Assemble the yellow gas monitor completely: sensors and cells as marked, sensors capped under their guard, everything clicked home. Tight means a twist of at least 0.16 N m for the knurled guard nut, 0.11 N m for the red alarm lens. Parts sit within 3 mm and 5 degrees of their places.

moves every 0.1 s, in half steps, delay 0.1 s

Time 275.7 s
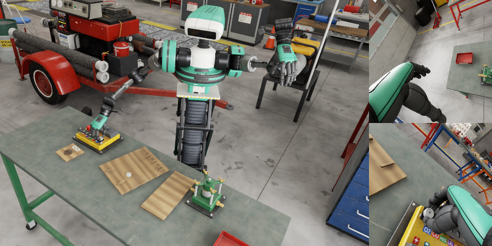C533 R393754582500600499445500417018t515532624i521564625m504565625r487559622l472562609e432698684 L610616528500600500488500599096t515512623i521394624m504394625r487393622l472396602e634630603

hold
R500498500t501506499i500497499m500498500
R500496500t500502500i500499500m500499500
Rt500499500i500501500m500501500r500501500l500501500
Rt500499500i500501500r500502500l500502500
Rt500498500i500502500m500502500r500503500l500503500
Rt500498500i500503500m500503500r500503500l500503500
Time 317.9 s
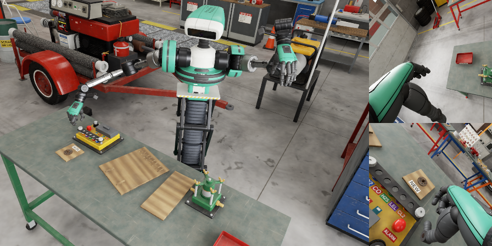C533 R352749608499600499467499405024t516519607i517572608m506544575r490540566l478539559e422683684 L610616528500600500488500599096t515512623i521394624m504394625r487393622l472396602e634630603

R504504495500484500500t500500498i500499500r500499500
R504504495500486500500t500505497i500497499m500500499r500500499l500500499
R504504495500486500500t500500499i500501500m500500501r500501500l501500500
R503506496500484500500t500502500i500498500m500500499r500501499
R504508495500484500500i500503501m500500501r500500501l500500501
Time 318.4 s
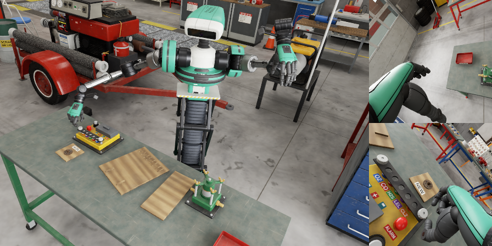C533 R353751607499600499481499402021t516521606i517570607m506544574r490540566l479539559e421684681 L610616528500600500488500599096t515512623i521394624m504394625r487393622l472396602e634630603

R505510497500488500500
R504508498500490500500
R504508498500492500500
R502508499
Re495494498
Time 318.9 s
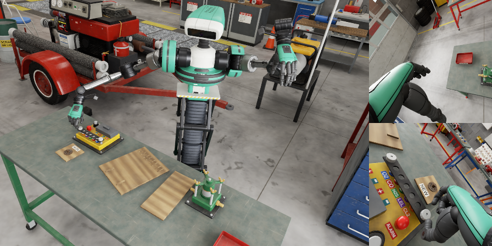C533 R354753607499600499491499400021t516522606i517572608m506544574r490540566l478539560e420685677 L610616528500600500488500599096t515512623i521394624m504394625r487393622l472396602e634630603

hold
hold
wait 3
R499500503
R500500504
hold
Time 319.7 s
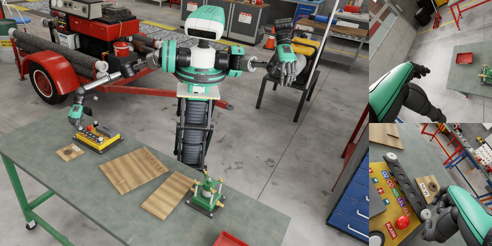C533 R354753607499600499491499400021t516522606i517572608m506544574r490540566l478539560e420684678 L610616528500600500488500599096t515512623i521394624m504394625r487393622l472396602e634630603

hold
hold
R499506498499498498500
R499514498
R500518500
R500518500t501502500i500497500
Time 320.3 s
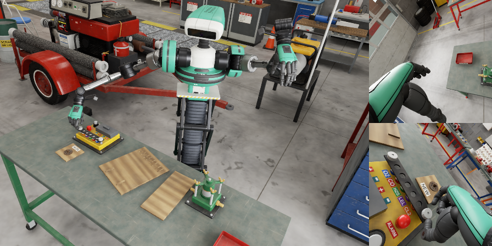C533 R354755607500600499492499400021t516522606i517572608m506544574r490540566l478539560e420685676 L610616528500600500488500599096t515512623i521394624m504394625r487393622l472396602e634630603

R500512500t501508500i500492500
R498508501t501511500i501488500
Rt501510500i501495500
Rt500505500i500495500
Rt500501498i501494497m500500499r500500499l501500499
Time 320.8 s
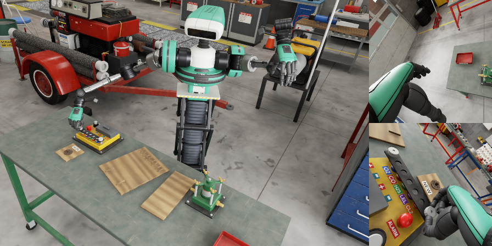C533 R354758607500600499492499400010t517529607i518565608m506544574r490540566l478539560e420686675 L610616528500600500488500599096t515512623i521394624m504394625r487393622l472396602e634630603

Rt501508494i503486492m500500497r500500497l501500497
Rt502515491i504481488
Rm500500497r500500497
R503500501500504500500t502519491i503480489m500500497r500500497l500500498
R501500502502522499500m500500497r500500497l501500498
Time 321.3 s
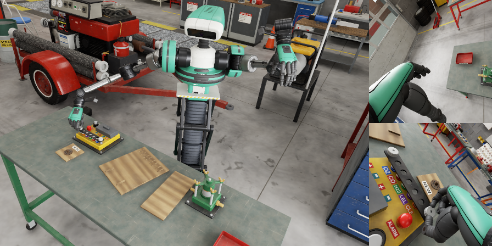C533 R354758607500600499491499400009t517529606i519563608m506544571r490540563l479539557e420686675 L610616528500600500488500599096t515512623i521394624m504394625r487393622l472396602e634630603

R501500502502544499500m500500497r500500497l501501498
R501500502500556500500m500500497r500500497l500501498
R499500503498558501500
R501500502498556501500i503480488m500500497r500501497l500500498
R501500502500556500500
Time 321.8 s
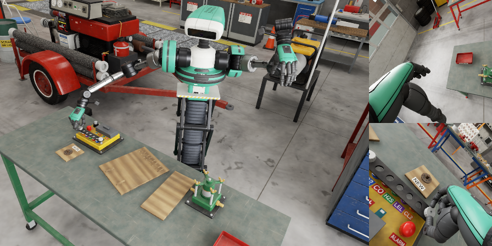C533 R354758607500600499452500413009t515529607i519563608m506544566r490540559l479540554e422683685 L610616528500600500488500599096t515512623i521394624m504394625r487393622l472396602e634630603

R501500502500558500500m500500497l500501498
R501500502500558500500
R501500502500558500500t506519489m500501498r499501499
R501500502500556500500
R499500503500544500500
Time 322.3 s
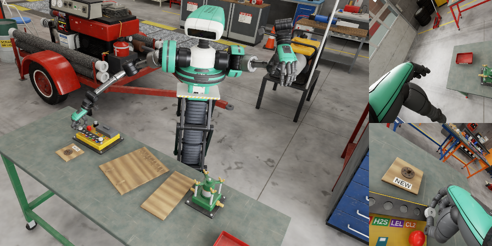C533 R354758607500600499415500447009t514530607i518563609m506544563r490541557l478541552e424687686 L610616528500600500488500599096t515512623i521394624m504394625r487393622l472396602e634630603

R499500503500530500500r500502499l500500499
R502500504500522500500
R501500502500520500500e501504493
R501500502500522500500
R501498502500494500500
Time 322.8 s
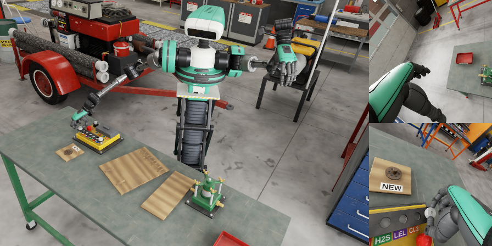C533 R354758607500600499405499468009t513530607i518563609m506545562r490543556l478541551e425689684 L609616528500600500488500599096t515512623i521394624m504394625r487393622l472396602e634630603

hold
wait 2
Rt507519489
Rt505512494i503487493
R500496504t501502499i500497499
Rt500499500i500501500
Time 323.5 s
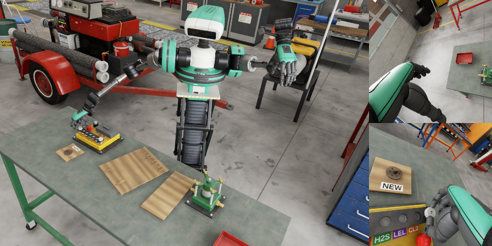C533 R354758607500600499406499465009t515530607i519563609m506545562r490543556l478541551e425688685 L610616528500600500488500599096t515512623i521394624m504394625r487393622l472396602e634630603

R501496502t499498500i499502500
R501496502t499497500i499502500
Rt499497500i499502500
R500498500t500493500i499508499m500499503r500498502l500499502
R500496500t501495500m500499506r500499504l500499503
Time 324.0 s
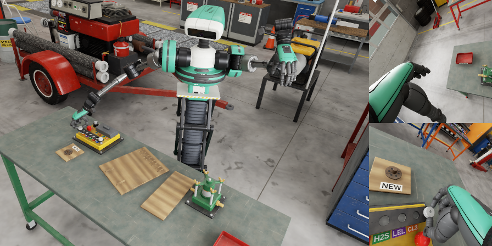C533 R354757608500600499406499465014t514526607i517566609m506545562r490543556l478541551e425688685 L610616528500600500488500599096t515512623i521394624m504394625r487393622l472396602e634630603

R500492500i500505499m500500507r500498507l501498506
R500482500t502499499i500501499m500500506l501500504
R506470494500494500500m500500506r500500504l501500502
R523462483500482500500r500500502l500500502
R541466471500464500500m500500503r500500502
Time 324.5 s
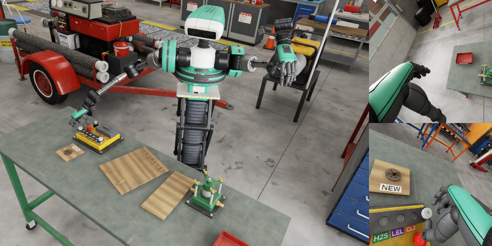C533 R355753607500600499407499462021t516522606i517572608m506544572r490541563l479540556e425687687 L610616528500600500488500599096t515512623i521394624m504394625r487393622l472396602e634630603

R561476458500448500500r500500502
R574488448500436500500r500500502l500500502
R577496445500432500500r500499501e497494504
R577500445499430498500r500499501e495498496
R579504444499430498500
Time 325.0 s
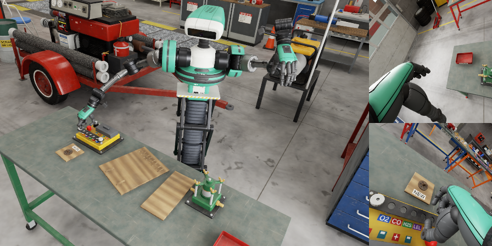C533 R371748596499600500434499425022t516522606i517572608m506544574r490541566l478540559e424683690 L610616528500600500488500599096t515512623i521394624m504394625r487393622l472396602e634630603

R576510447500434500500l501499500
R567514455499442498500
R553516463499454498500
R534520475499470498500
R519518485499482498500
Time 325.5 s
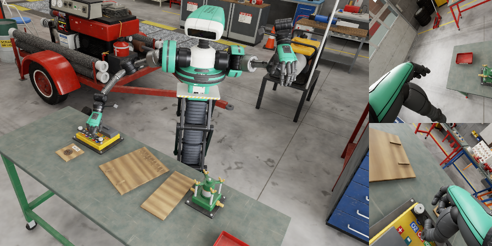C533 R390752583499600499486499401022t516522606i517572608m506544574r490540566l479539559e420681683 L610616528500600500488500599096t515512623i521394624m504394625r487393622l472396602e634630603

R509510495
R504500498500498500500
hold
hold
R499508503
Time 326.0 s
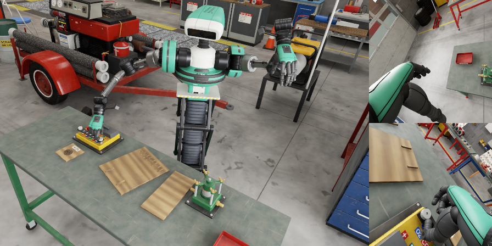C533 R392753582500600499491499400022t516522606i517572608m506544574r490540566l479539559e420681682 L610616528500600500488500599096t515512623i521394624m504394625r487393622l472396602e634630603

R499516503
R499520503
R500518500t500502500i500497500
R500512500t501508500i501492500
R500508500t501512500i501488500
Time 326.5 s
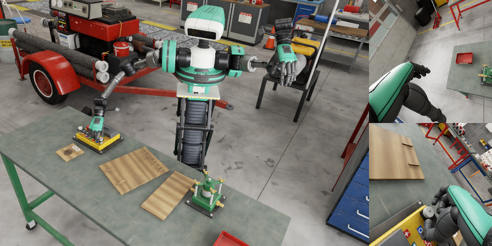C533 R392758582500600499491499400020t516522606i517571608m506544574r490540566l479539559e420682682 L610616528500600500488500599096t515512623i521394624m504394625r487393622l472396602e634630603

Ri501495500
Rt500505500i500499500
Rt500501498i501494497m500500499r500500499l500501499
Rt501508495i503486492m500500497r500500497l500500498
Rt502513492i504481489l501500497
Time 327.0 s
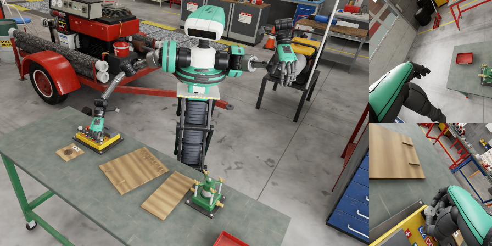C533 R392758582500600499491499400009t517530606i518564608m506544573r490540566l479539559e420683681 L610616529500600500488500599096t515512623i521394624m504394625r487393622l472396602e634630603

Rm500500497r500500497l501500497
R501500502500502500500t502518491i504480489m500500497r500500497
R501500502500522500500m500500497r500500497l500500498
R501500502500544500500m500500497r500500497l500500498
R502502504500556500500m500500497r500500497l500500498
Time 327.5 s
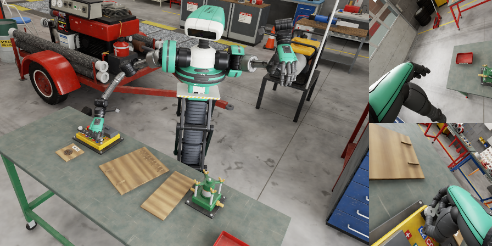C533 R392758582500600500481500402009t516530606i518563608m506544568r490540561l479539555e421683683 L610616528500600500488500599096t515512623i521394624m504394625r487393622l472396602e634630603

R501502502500558500500
R501502502500558500500m500500497r500501498l500501498
R501502502500558500500
R501502502500558500500
R501502502500558500500i504479488m500501498r499501499l500501499
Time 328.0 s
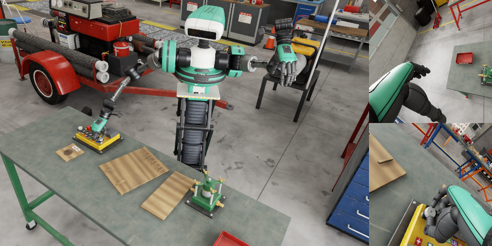C533 R392758582500600499438499421009t514530606i518564608m506544565r491540558l479540552e428693683 L610616528500600500488500599096t515512623i521394624m504394625r487393622l472396602e634630603

R502502504500558500500
R502502504500556500500e524536469
R503502501502544499500t507518490r500501499l500501499
R500500500500496500500
hold
